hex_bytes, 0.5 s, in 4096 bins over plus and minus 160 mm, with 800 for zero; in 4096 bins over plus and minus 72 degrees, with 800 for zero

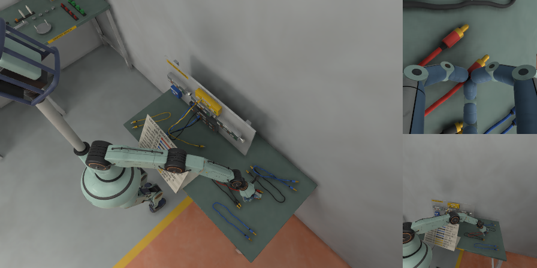R 286 1490 284, 53 82 -23, 3 -29 -96, 6, tips 0 -11 132, 9 5 130, -10 6 132. Base. Camera 2278, -2 90 43, 100 2 0

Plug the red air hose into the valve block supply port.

8078047EB800800800FFF80080E8007F47F9807800800800800800800
